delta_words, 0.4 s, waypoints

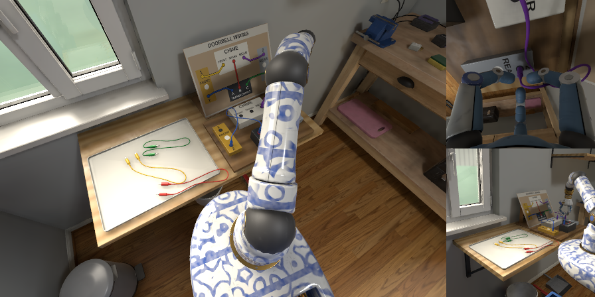R 278 613 681, 1 100 4, 21 -4 98, 23, tips 0 -19 133, 17 10 133, -17 10 132. Base. Camera 1538, 0 84 55, 100 0 0

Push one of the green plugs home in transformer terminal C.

R left 38 up 58 near 17 tipaway 9 ccw 8 tipleft 4 close 1t500500500i500500500m500500500 B500500500
